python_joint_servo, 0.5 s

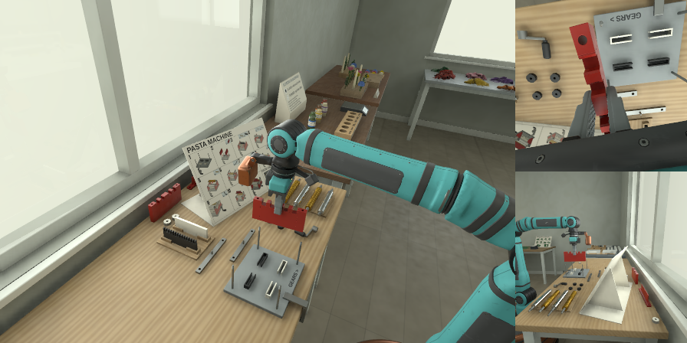R joints 9 -8 98 0 90 -14, 563 -81 197, 0 0 -100, -9 100 0, 16. Base. Camera 358 576 740, 34 -78 -53, -90 -43 6
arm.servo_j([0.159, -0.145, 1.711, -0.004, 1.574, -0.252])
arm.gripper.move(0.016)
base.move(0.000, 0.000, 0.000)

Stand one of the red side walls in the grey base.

arm.servo_j([0.140, -0.176, 1.772, -0.004, 1.545, -0.146])
arm.gripper.move(0.000)
